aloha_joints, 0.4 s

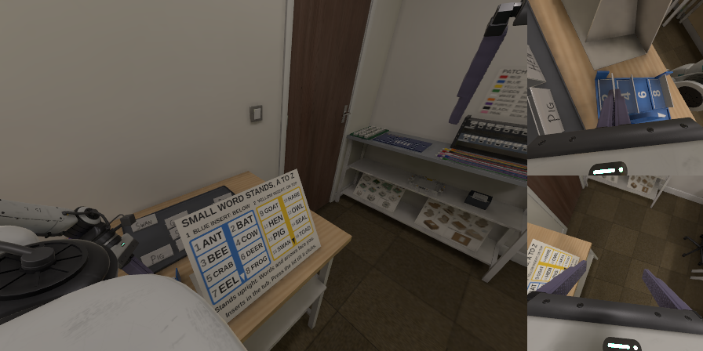R joints 130 -8 -90 36 -76 99 -141, 562 35 521, 40 6 -91, 14 -99 0, 128. L joints 70 129 -121 99 -35 55 -85, 114 506 42, 34 -49 -80, -34 -86 38, 2. Torso joints 391. Base. Camera 129 68 586, 57 65 -50, 75 -66 0
[1.222, 2.255, -2.114, 1.729, -0.603, 0.962, -1.490, 0.02, 2.269, -0.148, -1.573, 0.630, -1.329, 1.728, -2.464, 1.00, 0.391, 0.000, 0.000, 0.000]

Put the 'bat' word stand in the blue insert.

[1.232, 2.238, -2.138, 1.720, -0.605, 0.942, -1.494, 0.19, 2.269, -0.149, -1.573, 0.629, -1.329, 1.728, -2.465, 1.00, 0.391, 0.000, 0.000, 0.000]
